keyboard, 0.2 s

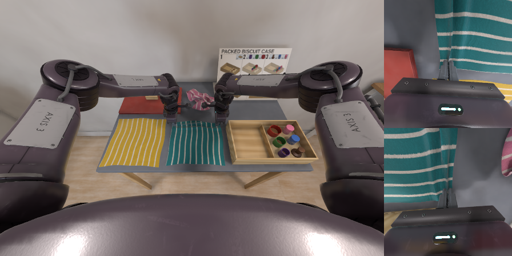R 147 611 439, 0 100 0, 2 0 100, 2. L -103 611 438, 0 100 1, -2 1 -100, 2. Base. Head 0 56. Camera 625, 0 83 55, 100 0 0

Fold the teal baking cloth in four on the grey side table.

R> d1 r3 s2 L> r3 s2
